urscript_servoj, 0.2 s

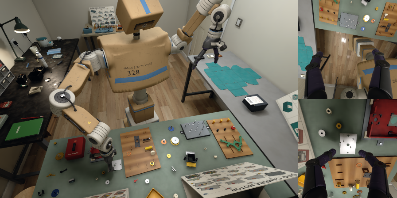R joints 88 36 -115 80 -64 3 -32, 424 -330 66, -1 0 -100, -98 22 1, 60, tips 0 -38 146, 0 38 147. L joints 165 28 -129 106 -84 60 -122, 298 281 478, 0 0 -100, 0 -100 0, 126, tips 0 75 146, 0 -74 147. Torso joints 588. Base. Camera 791 -257 888, -65 27 -71, 40 92 -1
servoj([1.5441, 0.6281, -2.0157, 1.3973, -1.1119, 0.0590, -0.5627]) # right
rq_move(134) # right
set_thumb([0.000, -0.038, 0.146]) # right
set_index([0.000, 0.038, 0.147]) # right
servoj([2.8830, 0.4917, -2.2436, 1.8518, -1.4644, 1.0557, -2.1312]) # left
rq_move(0) # left
set_thumb([0.000, 0.075, 0.146]) # left
set_index([0.000, -0.074, 0.147]) # left
set_torso([0.588])
set_base([0.000, 0.000, 0.0000])

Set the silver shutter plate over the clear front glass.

servoj([1.5381, 0.6236, -2.0161, 1.3907, -1.1035, 0.0501, -0.5637]) # right
rq_move(133) # right
set_thumb([0.000, -0.039, 0.146]) # right
set_index([0.000, 0.038, 0.146]) # right
set_base([0.000, 0.000, 0.0002])
